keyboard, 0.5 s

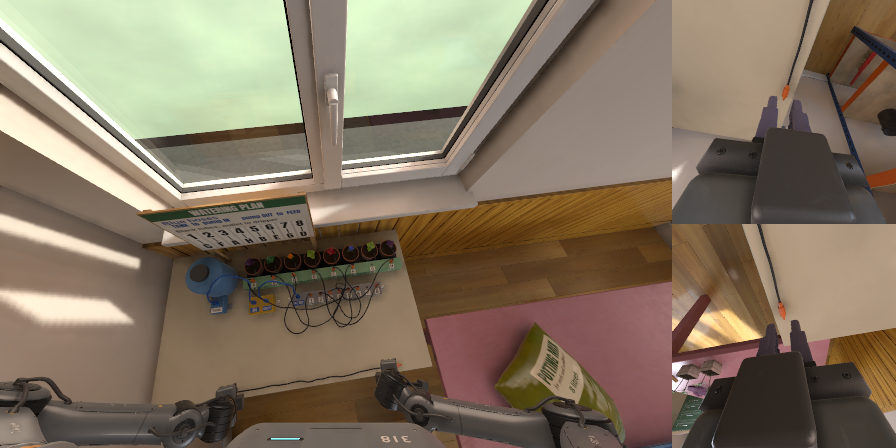R 191 908 -149, 24 97 4, -12 -1 99, 21. L -339 903 -221, -22 98 -2, 18 2 -98, 20. Base. Head 0 66. Camera 1016, 0 91 41, 100 0 0

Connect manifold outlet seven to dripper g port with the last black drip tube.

R> d1 f47 s4 i2 q1 l16 L> a8 f50 s8 k4 e2 j17
